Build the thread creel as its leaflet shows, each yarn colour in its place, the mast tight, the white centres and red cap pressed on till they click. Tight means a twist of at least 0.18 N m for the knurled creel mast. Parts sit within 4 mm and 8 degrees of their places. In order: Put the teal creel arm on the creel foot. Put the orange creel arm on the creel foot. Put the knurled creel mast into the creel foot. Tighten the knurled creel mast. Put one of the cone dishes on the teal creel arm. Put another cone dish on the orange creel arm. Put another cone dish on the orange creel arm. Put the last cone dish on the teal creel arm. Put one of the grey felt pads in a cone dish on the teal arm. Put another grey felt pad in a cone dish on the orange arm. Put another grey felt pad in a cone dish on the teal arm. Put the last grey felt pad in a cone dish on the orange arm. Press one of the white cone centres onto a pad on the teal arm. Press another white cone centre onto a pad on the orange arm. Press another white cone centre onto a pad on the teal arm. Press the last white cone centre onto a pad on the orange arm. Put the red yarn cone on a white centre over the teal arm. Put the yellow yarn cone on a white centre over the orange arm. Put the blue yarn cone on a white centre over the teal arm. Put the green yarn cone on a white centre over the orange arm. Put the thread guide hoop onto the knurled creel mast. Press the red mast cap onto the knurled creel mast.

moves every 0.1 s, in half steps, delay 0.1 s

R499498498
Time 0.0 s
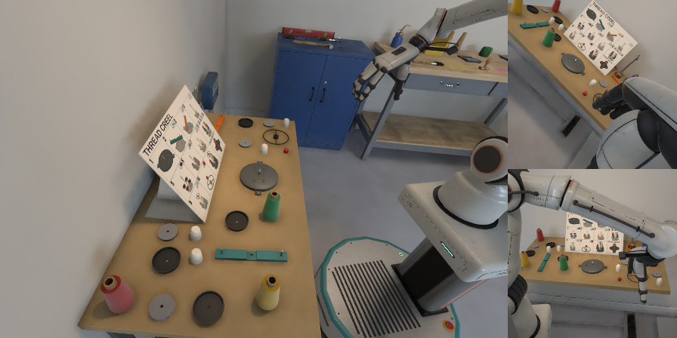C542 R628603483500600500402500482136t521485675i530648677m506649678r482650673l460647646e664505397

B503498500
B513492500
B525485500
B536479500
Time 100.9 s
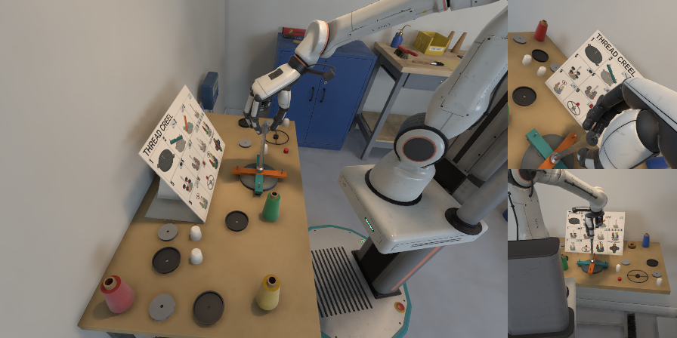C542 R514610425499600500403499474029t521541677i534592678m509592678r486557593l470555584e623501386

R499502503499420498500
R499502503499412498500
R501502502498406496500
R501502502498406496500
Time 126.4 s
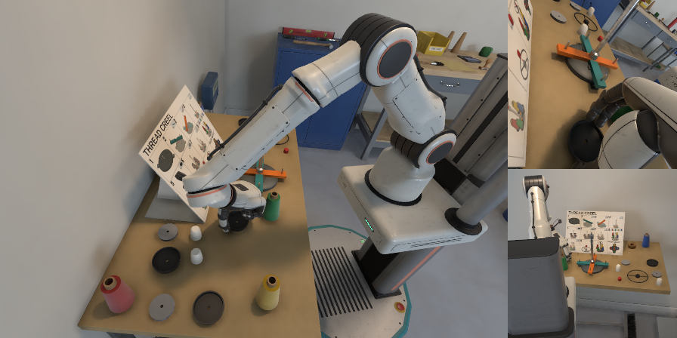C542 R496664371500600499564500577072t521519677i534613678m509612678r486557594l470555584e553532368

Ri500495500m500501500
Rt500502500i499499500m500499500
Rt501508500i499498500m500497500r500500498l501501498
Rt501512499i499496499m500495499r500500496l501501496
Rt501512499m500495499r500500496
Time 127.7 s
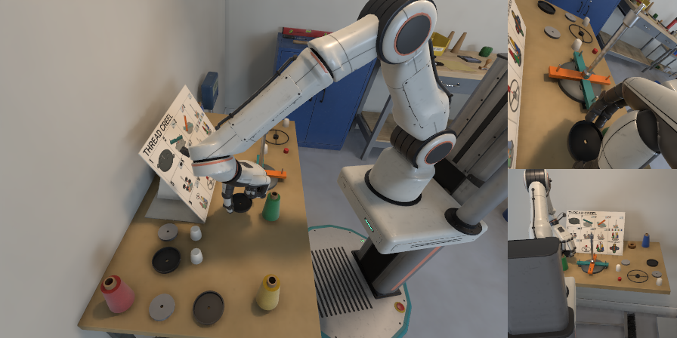C542 R499650383499600499565501576069t521520677i534610678m509611678r486558584l470558575e562522375

R560474585502510499500
R555492569502508499500t501511499r500502498
R539510546
R524522526503502496500
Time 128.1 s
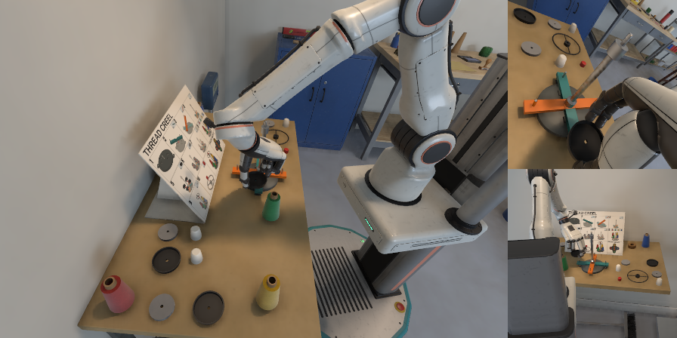C542 R510644401499600498570502571069t521520677i534610678m509611678r486559581l469559573e572514384

R510524511503502496500r499502499
R504512503
hold
R503498501
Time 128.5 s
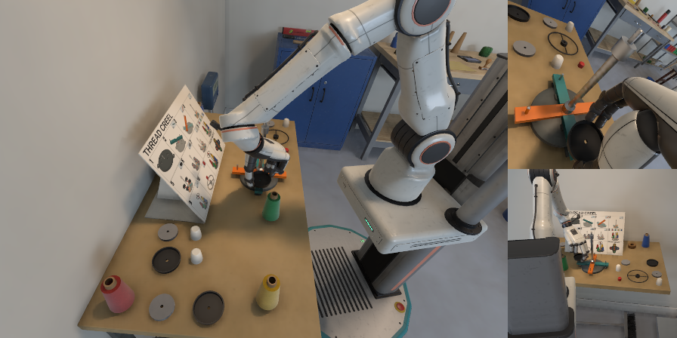C542 R513648405500600499571501570069t521520677i534610678m509611678r486561580l469559572e571514385

hold
R502502499
R501506497
R499508498
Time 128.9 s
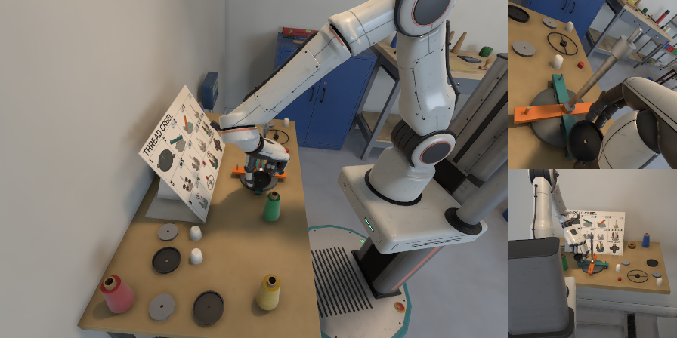C542 R513648404500600499571500570069t521520677i534610678m509611678r485561580l469559572e571514385

R500508500
R502508499
R503508501
R503508501
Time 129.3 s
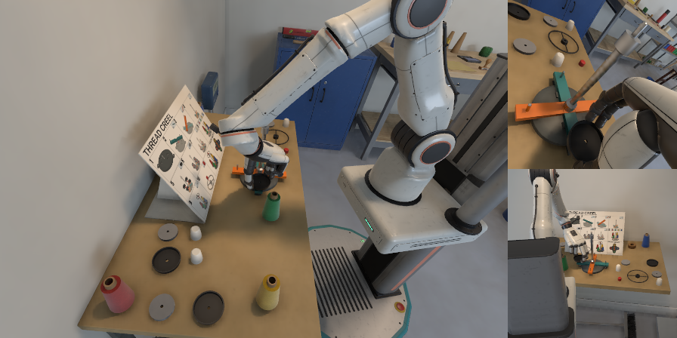C542 R513650404500600499571500570069t521520677i534610678m509611678r485561580l469559572e569515385

R503508501
R503508501
R501508502
R501508502
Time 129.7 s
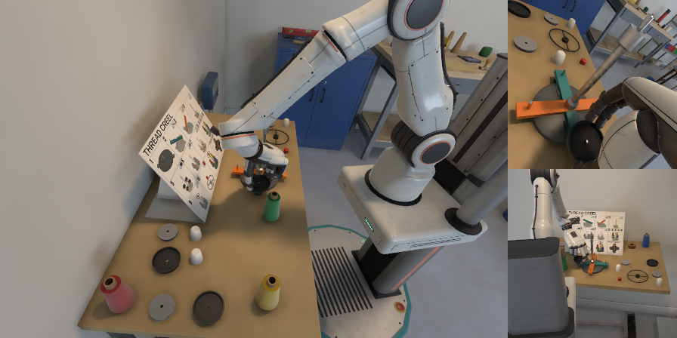C542 R513652404500600499571500570069t521520677i534609678m509610678r485561580l469559572e568516385

R503508501
R503510501
R502510499
R500506500
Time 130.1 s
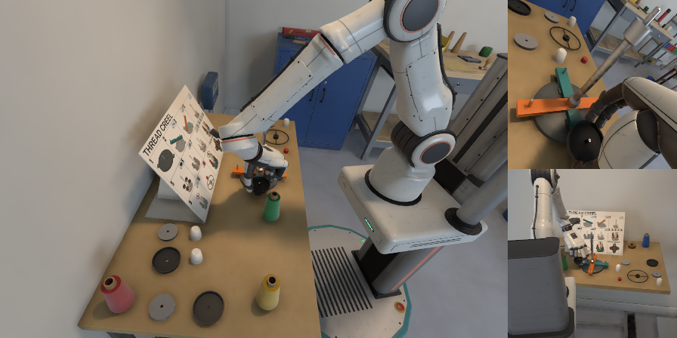C542 R513655404500600499571500570069t521520677i534609678m509610678r485561580l469559572e567517385

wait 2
R503498501
hold
Rt500506500i500497500m500497500
R503500501t500501500i500499500m500499500
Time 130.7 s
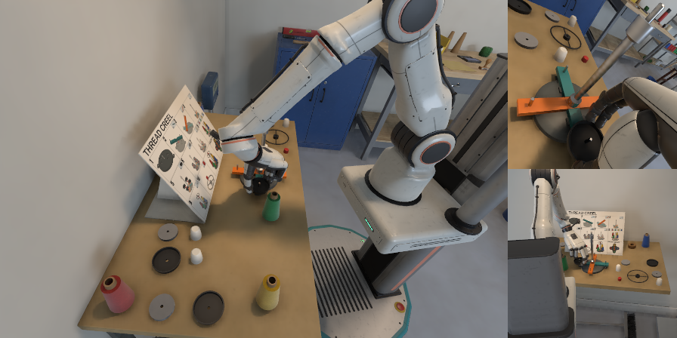C542 R513655404500600499571500570069t521520677i534610678m509610678r485561580l469559572e566517384

Rt500499500i500501500m500501500
R501502502t500499500i500502500m500502500
Rt500498500i500503500m500502500
R502498499t500498500i500503500m500503500
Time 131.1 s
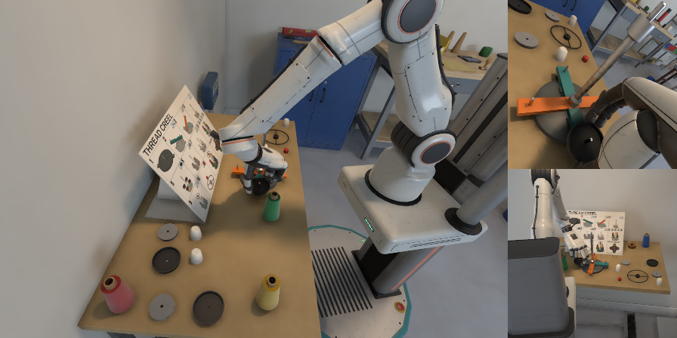C542 R513656404500600499571500570073t521518677i534611678m509612678r485561580l469559572e566518384

R502496499t500493500i500508500m500507500r500499502l500499502
R503494501t500496500r500497508l501497508
R501488502i499505500r500498505l500499506
R503478501r500498509l500499503
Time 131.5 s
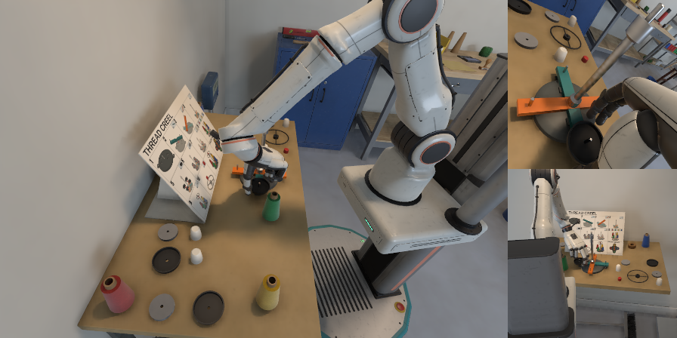C542 R513655404500600499571500570085t521513677i534619678m509619678r486559585l469557577e566517384

R499468494501498502500r500498507l501498504
R494460483500496500500r500499506l502498504
R483458464500492500500r500500503l501499504
R467466436500484500500
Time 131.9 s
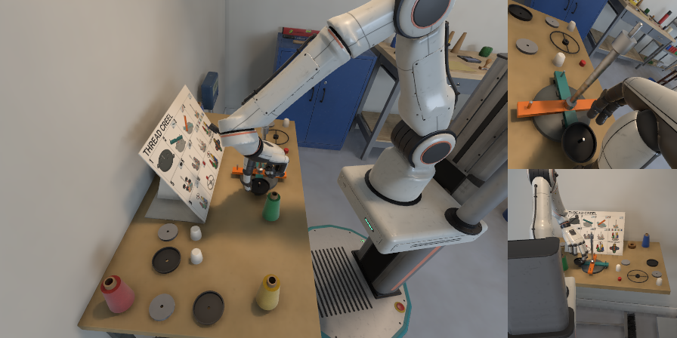C542 R512648402500600499570501572085t521513677i533620678m509619678r486557593l470555582e570515384

R456476412500478500500l500500502
R453488396500478500500
R454496389500480500500
R455504386500484500500
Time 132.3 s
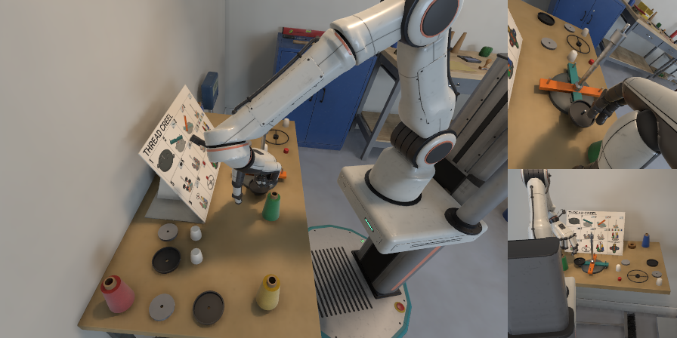C542 R503643382500600500558500581085t521513677i533620678m509619678r486557594l470555584e569517377

R458508387498486501500
R460512386496486502500
R463514385496488502500
R465516384496488502500
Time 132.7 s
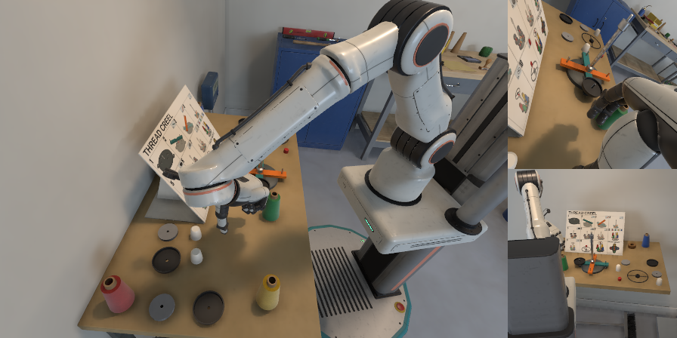C542 R493645357500600501550499587085t521513677i533620678m509619678r486557594l470555584e562525364

R467516383496488502500
R471516383496486502500
R474518384496484502500
R477520387496482502500
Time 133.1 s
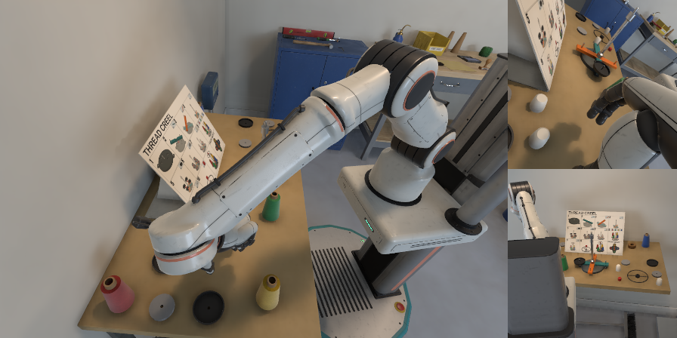C542 R486648331501600501541499591085t521513677i533620678m509619678r486557594l470555584e556538351

R482522396497482504500
R487526411497482504500
R492528435496486502500
R494530463496492502500
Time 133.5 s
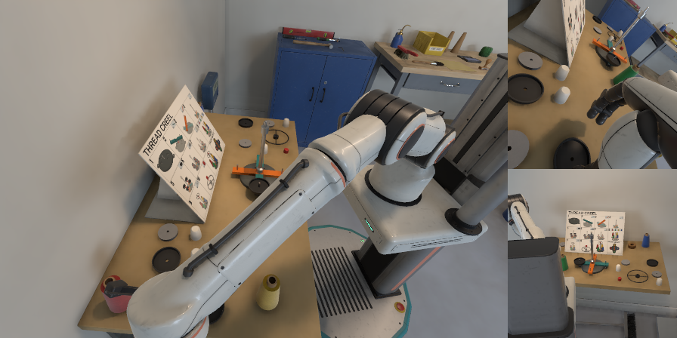C542 R483654310500600501530499596085t521513677i533620678m509619678r486557594l470555584e554553339

R497524484496496502500
R500512496
hold
hold
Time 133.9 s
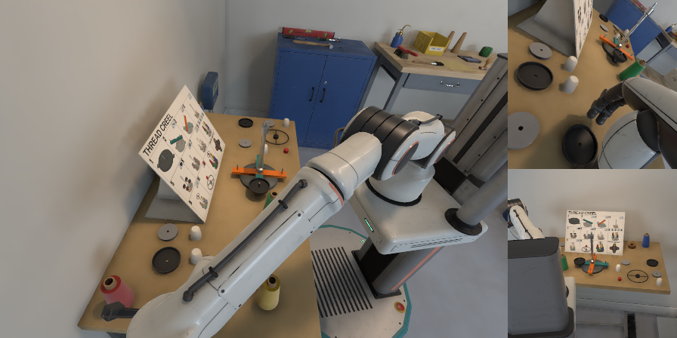C542 R482658306500600500527500596085t521513677i533620678m509619678r486557594l470555584e553559336

hold
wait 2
R500496504
hold
hold
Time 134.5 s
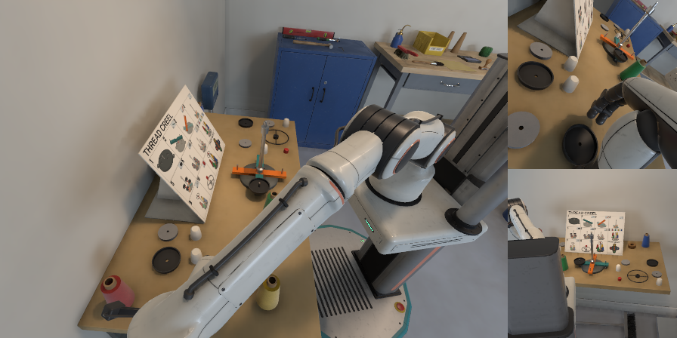C542 R482658306500600500527500596085t521513677i533620678m509619678r486557594l470555584e553558336

hold
R503514501
R504526503500498500500
R502530504
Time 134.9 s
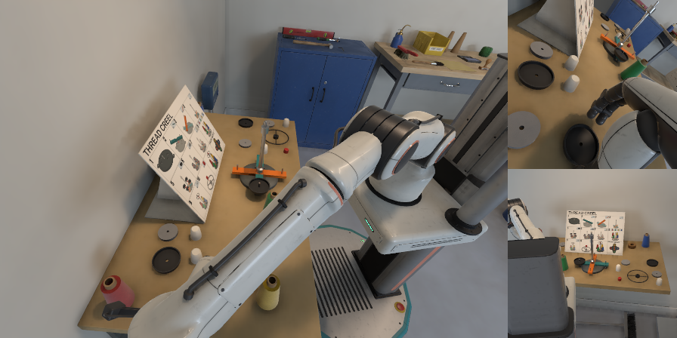C542 R482660307500600500527500596085t521513677i533620678m509619678r486557594l470555584e553559336

R501522502
R503512501
hold
R501500502
hold
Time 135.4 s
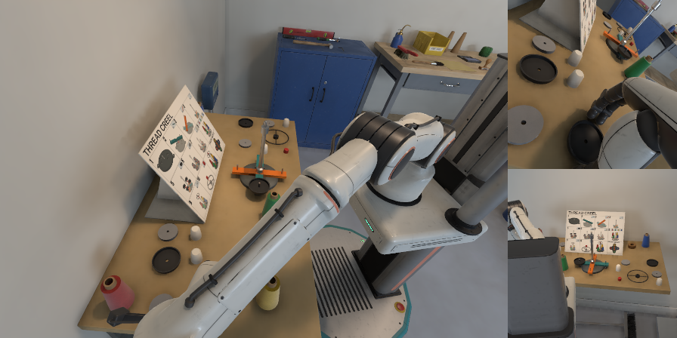C542 R482664307500600500526500597086t521513677i533620678m509620678r486557594l470555584e553561335

Rt501502500i500498500m499497500
Rt501504500i500496500m500495500
hold
Rt500504500i500496500m500495500
Rt500504500i500496500m500495500
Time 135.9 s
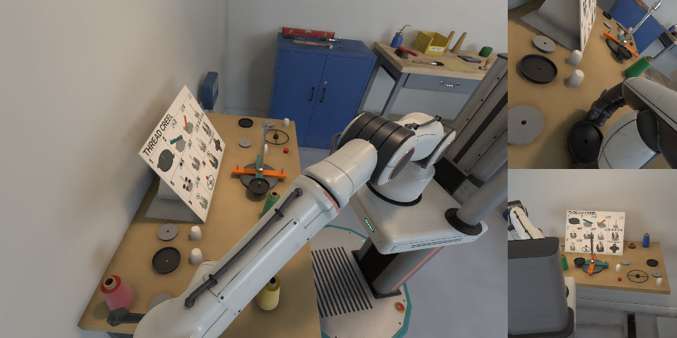C542 R482664307500600500526500597079t521515677i533617678m509615678r486557594l470555584e553562335

Rt500504500i500495500m500495500
Rt500504500i500495500m500495500
Rt500504500i500495500m500495500
Rt500499500i500495500m500501500
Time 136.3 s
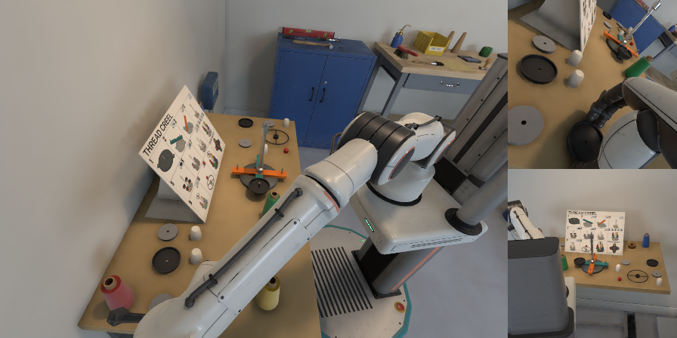C542 R482664307500600500526500596072t521518677i533612678m509611678r486557594l470555584e553561335

Ri500494500m500501500
Ri500494500
Rt500504500i500499500m500497500
Rt501509499i500498499m500496499r500500497l501501498
Rt501514499i500496499m500494499r500500496l501501496
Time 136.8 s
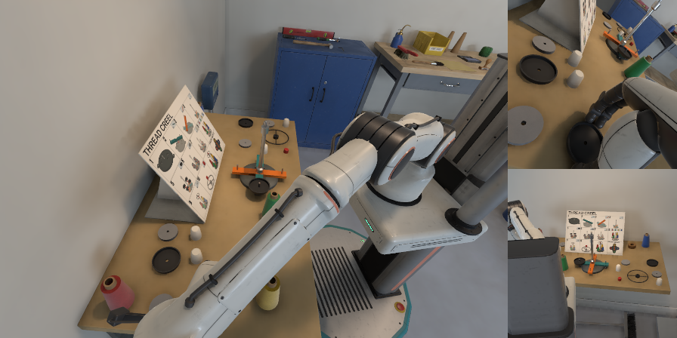C542 R482664307500600500526500596071t521517677i534609679m509610678r486557594l470555584e553562335

R501498502t501512499r500500496
R502486504t500512499i499493499m500494499r500500496l501501496
R503470505r500500496l501501496
R505454520500502500500r500501496
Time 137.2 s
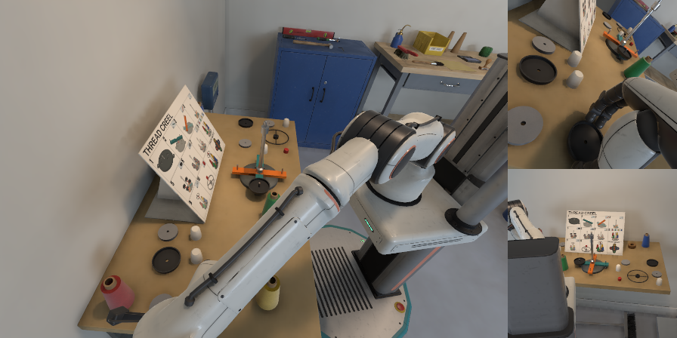C542 R482663307500600500526500596069t522519677i534609678m509610678r486557589l470556580e553561335

R513446541500504500500r500501496l500501497
R519440568500506500500
R527440589500506500500t501512499r500501496l500501497
R534444604501506497500
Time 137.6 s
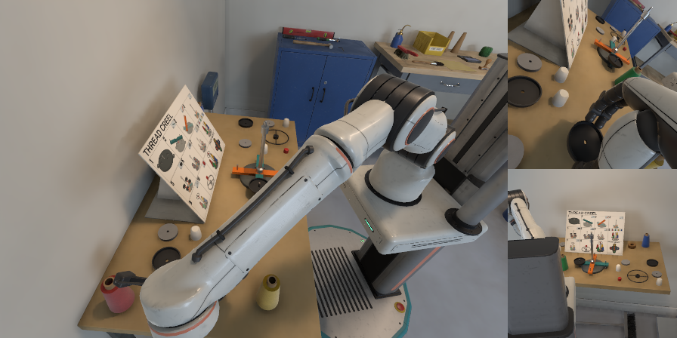C542 R484652315499600499529501596068t521519677i534608678m509609678r486558584l470558576e556548341

R539446610r500501497l500501498
R541452611504504498500
R546456611r499502498l500501499
R550460611504500498500
